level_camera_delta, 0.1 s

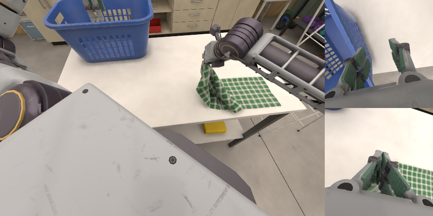R 189 359 476, -4 75 67, 100 1 5, 2. L -264 233 608, -2 99 10, 14 11 -98, 56. Camera 593, 0 85 53, 100 0 0

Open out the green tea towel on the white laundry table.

R451525497500500500498 L500500500
